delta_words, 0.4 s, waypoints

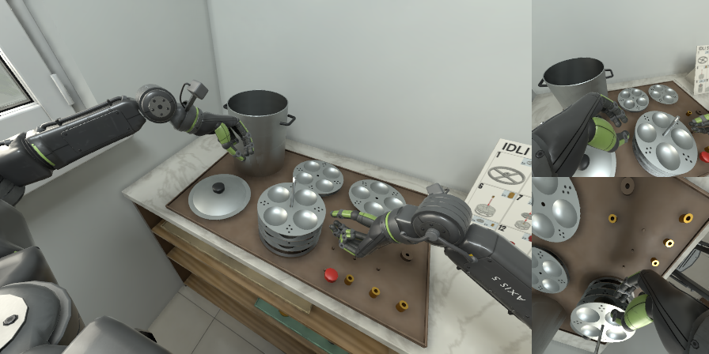R 171 446 325, -69 31 66, 21 95 -23, 20, tips 15 30 124, 24 64 125, 6 65 125, -10 40 66, -21 39 60. L -53 340 452, 53 81 -26, -45 0 -89, 12, tips 15 -33 124, 24 -60 125, 6 -60 125, -10 -40 66, -22 -39 59. Base. Camera 1440, 0 68 73, 100 0 0

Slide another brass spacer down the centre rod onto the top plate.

R right 13 down 6 near 26 tipaway 15 ccw 23 tipright 14 open 5t500497500i500503500m500502500r500500500l500500499 L right 0 close 1t500500500i500500500r500500499l500500500 B500500500
